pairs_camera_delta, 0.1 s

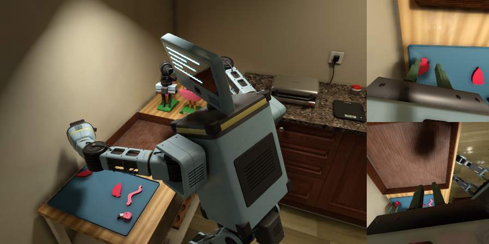R -92 -94 1430, -1 91 41, 97 11 -23, 22. L -497 194 1379, 7 80 60, 83 29 -48, 38. Base. Camera 1010, -3 -83 -56

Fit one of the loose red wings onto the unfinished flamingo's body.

R: position x=+0 y=+0 z=+0 | L: position x=-3 y=+25 z=+17 rotation rx=-1.6 ry=-1.0 rz=+1.2 | base forward=+0 left=+0 turn_left=+0.0
